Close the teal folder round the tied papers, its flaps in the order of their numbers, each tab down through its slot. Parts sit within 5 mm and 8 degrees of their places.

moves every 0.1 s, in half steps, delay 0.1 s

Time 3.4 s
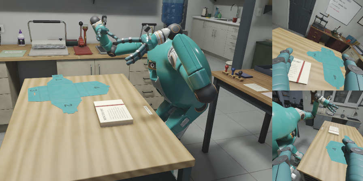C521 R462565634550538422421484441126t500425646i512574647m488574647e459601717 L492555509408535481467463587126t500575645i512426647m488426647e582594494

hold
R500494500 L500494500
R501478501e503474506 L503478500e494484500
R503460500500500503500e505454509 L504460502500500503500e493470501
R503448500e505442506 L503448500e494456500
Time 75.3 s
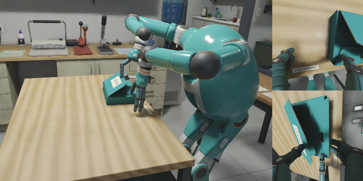C521 R500602550474593474594531515068t500457646i512541646m488541647e496538636 L506612509479597515478480596126t500573646i512430647m488429647e561549438

R518536503500500502500t500502500 L514504503
R510522501 Lt500495501
R504508500t500502499 L504502500
Rt500502499
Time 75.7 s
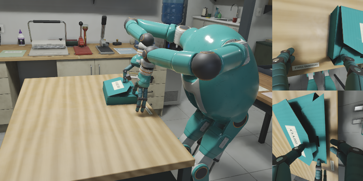C521 R502607550473593474594532515067t500457646i512541646m488541647e495541635 L508613509479596515478480596125t500572645i512430647m488429647e561549438

Rt500502499
R500500500498502502500t500501500i500496500m500496500 L502502498
R506506502497504516500t500499500i500495500m500495500 L506502500
R514514503494506526500t500499500i500495500m500495500e493510478 L508502501
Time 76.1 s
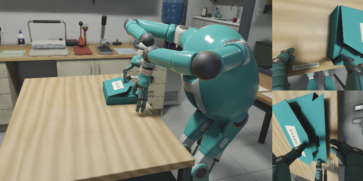C521 R502607550470592473593534514064t500458645i512540646m488539647e495541636 L508613509479596515478480596125t500572645i512430647m488429647e561549438

R512518499495504520500i500495500m500495500
R502518498t500505500i500498500m500498500
R498518500t500507500i500498500m500497500
R498514500t500508500i500497500m500497500
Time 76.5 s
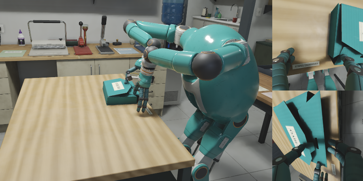C521 R504611550460587472589545511058t500460645i512535646m488535647e494545632 L509613509479597515478480596124t500571645i512430647m488429647e561549438

Rt500507499i500496499m500496499
Rt500506499i500495499m500496499
Rt500506499i500495499m500496499
Rt500501501i500502501m500502501
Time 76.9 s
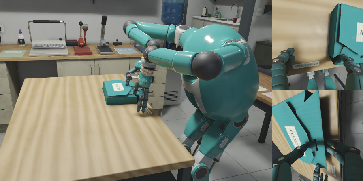C521 R504611550460587472589545511047t500466645i512530646m488530646e494545632 L509613509479597515478480596124t500571645i512430647m488429647e561549438

Rt500499501m500503501
hold
hold
L502472498t500497502
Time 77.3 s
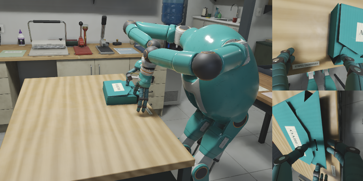C521 R504611550460587472589545511050t500466645i512533647m488533647e494545632 L509613509479597515478480596124t500571645i512430647m488429647e561549438

L496446498e500464504
Rt500499501 L468444506496500500500t500500501
L435458514494500498500t500502499
R498504500 L413480518492500495500
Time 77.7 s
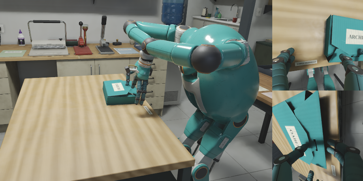C521 R504611550459587472589545511051t500465646i512533647m488533647e494545632 L504603510479597513478482596122t500569647i512430647m488429647e560543439

L401498517492500495500t500502499
L399506517492500495500
Rt500500499 L399506517490500497500
L399508517490500497500
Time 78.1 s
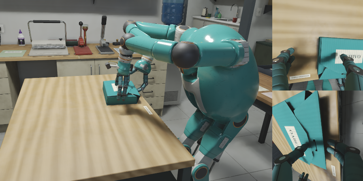C521 R504611550459587472589545511051t500465646i512533647m488533647e494545632 L483602513483598508477489597124t500571646i512430647m488429647e546544453

R500502500 L405516518492500497500
Rt500501500 L437544514494500500500
Rt500501500 L473570508
R494502498 L500556504
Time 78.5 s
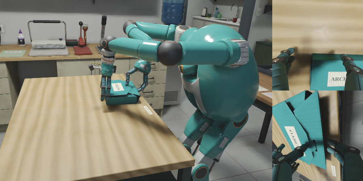C521 R504612550460587472589545511052t500464645i512533647m488533647e494545632 L467609516486599502477495597124t500571646i512430647m488429647e536547470

R488500497 L508522503
R486500497t500501500 L508502501500500500500
R488502499500500502500
R490502497 L500500500
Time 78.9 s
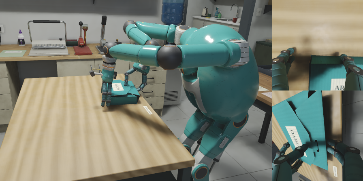C521 R502611550459587472589545511050t500466645i512533647m488533647e494545632 L468614517485599502477495597124t500571646i512430647m488429647e535551470

R492502497500502502500
R492502497
R492504499500500502500
R492504499 Lt500500499
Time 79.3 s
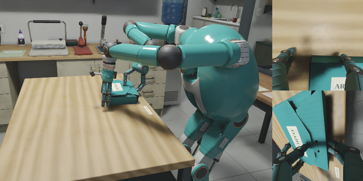C521 R500612549458586472588547510051t500466645i512534647m488534647e494546632 L468614517485599502477494597124t500571646i512430647m488429647e535551470

R492502497500500502500
Lt500501499
Rt500499501
R498502500i500499500 L502500500
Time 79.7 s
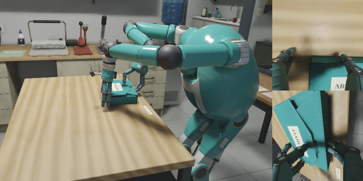C521 R499612549457586472587547510051t500466645i512534647m488534647e494546632 L468614517485599502477495597124t500571645i512430647m488429647e535551470

Rm500499499 Lt500501500
hold
hold
R496500500
R494502498
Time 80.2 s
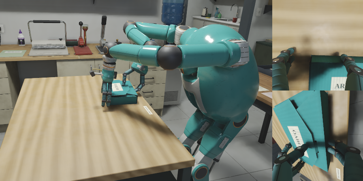C521 R499612549457586472587547510052t500465646i512534647m488534646e494546632 L468614517485599502477495597125t500572645i512430647m488429647e536551469

R494508498t500500499m500498500
R496512500
R498510500i500498499
hold
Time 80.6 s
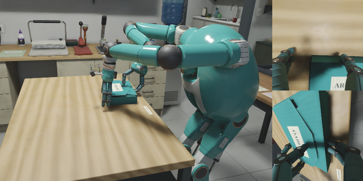C521 R499613549457586472587547510052t500465645i512534647m488534646e494547632 L468614517485599502477495597125t500572645i512430647m488429647e536551469

hold
Rt500502500i500498500
R498502500t500503500m500498500 L498496500
R506486504t500501500i500499500m500499500 L492478495
R511466509t500499500i500501500m500501500e503470508 L487454487
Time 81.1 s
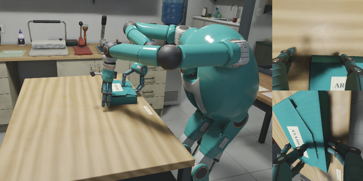C521 R499613549457586472587548510052t500465645i512534646m488534646e494546633 L468613517486599502477494597125t500572645i512430647m488429647e535550470

R507440516498500500500t500496500i500504500m500504500e510452525 L502432472502500506500
R496426526496500500500t500493500i500507500m500507500e519446549 L527422462503498512500
R481432539490500499500 L551432453505498522500
R465440550486500499500 L565448450508496529500
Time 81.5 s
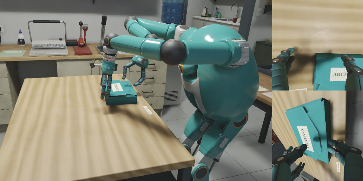C521 R499602553457585470587548510057t500462645i512537646m488536646e497538638 L469601511481598503477492597125t500572645i512430647m488429647e539544463

R456448557484500497500 L573458451510496533500e597478392
R454454553484500497500 L571460457510496531500e598476410
R472472532490500499500 L546476475507498518500
R489490511 L515494491
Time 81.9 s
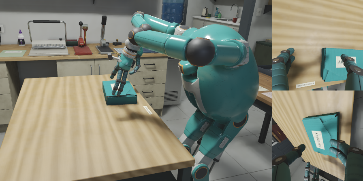C521 R491590564458582461588547504064t500459645i512540646m488540646e508533660 L483590501458590508477481595125t500572645i512430647m488429647e559538441

hold
hold
L502498502
hold
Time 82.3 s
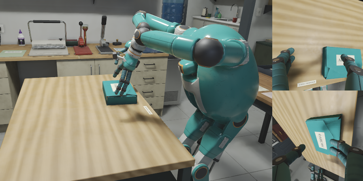C521 R489589565458581460588547503064t500459645i512540646m488540646e510532663 L485589500456589509478479595125t500572645i512430647m488429647e561538439

hold
hold
hold
hold
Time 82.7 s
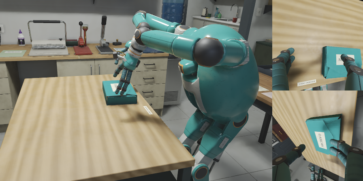C521 R489589565458581460588547503064t500459645i512540646m488540646e510532662 L485589500456589509478479595125t500572645i512430647m488429647e561538439

hold
hold
hold
hold
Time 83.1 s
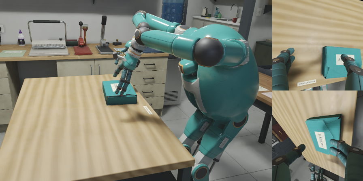C521 R489589565458581460588547503064t500459645i512540646m488540646e510532662 L485589500456589509478479595125t500572645i512430647m488429647e561538439

hold
hold
hold
hold
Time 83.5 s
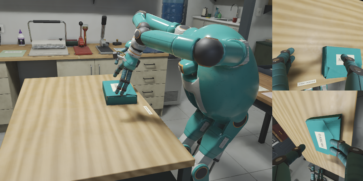C521 R489589565458581460588547503064t500459645i512540646m488540646e510532662 L485589500456589509478479595125t500572645i512430647m488429647e561538439

done
